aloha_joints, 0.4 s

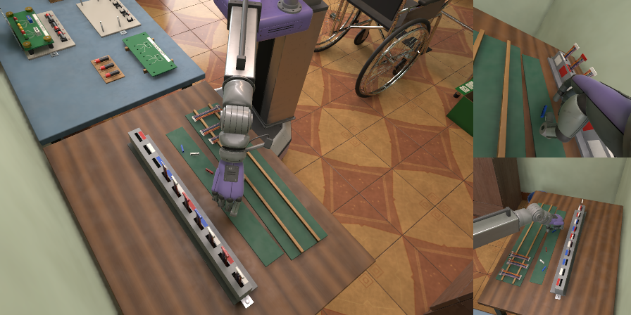R joints -62 83 244 -1 -44 2, 440 746 827, 2 4 -100, 50 87 4, 11, tips 17 26 104, 17 69 105, 6 36 86, -9 32 78, -18 32 70. Torso joints 607. Base. Camera 651 1084 1593, -30 -50 -81, -90 43 7
[-1.074, 1.457, 0.244, -0.021, -0.765, 0.035, 0.12, 0.017, 0.026, 0.104, 0.017, 0.069, 0.105, 0.006, 0.036, 0.086, -0.009, 0.032, 0.078, -0.018, 0.032, 0.070, 0.607, 0.000, 0.000, 0.000]

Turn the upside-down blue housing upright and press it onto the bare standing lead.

[-1.074, 1.447, 0.244, -0.004, -0.756, 0.011, 0.12, 0.017, 0.026, 0.104, 0.017, 0.069, 0.105, 0.006, 0.036, 0.086, -0.009, 0.031, 0.077, -0.018, 0.032, 0.070, 0.607, 0.000, 0.000, 0.000]
